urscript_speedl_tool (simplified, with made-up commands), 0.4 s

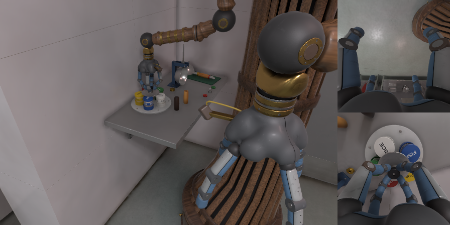R -117 619 1291, 1 100 0, -99 1 12, 30, tips 0 -24 178, 25 -1 179, 0 25 178, -25 0 178. L 164 372 322, 0 100 0, -33 0 95, 195, tips 0 110 179, 110 0 179, 0 -110 179, -110 0 179. Base. Camera 733, 0 53 85, 100 1 0

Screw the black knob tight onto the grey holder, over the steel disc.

right: speedl(in_tool([0.000, -0.001, 0.002, 0.00, -0.01, 1.85]), a=5)
right: rq_move(235)
right: set_thumb([0.000, 0.000, 0.000])
right: set_index([0.000, 0.000, 0.000])
right: set_middle([0.000, 0.000, 0.000])
right: set_ring([0.000, 0.000, 0.000])
left: speedl(in_tool([0.000, -0.001, 0.000, 0.00, 0.00, 0.00]), a=5)
left: rq_move(0)
left: set_thumb([0.000, 0.000, 0.000])
left: set_index([0.000, 0.000, 0.000])
left: set_middle([0.000, 0.000, 0.000])
left: set_ring([0.000, 0.000, 0.000])
set_base([0.000, 0.000, 0.000])
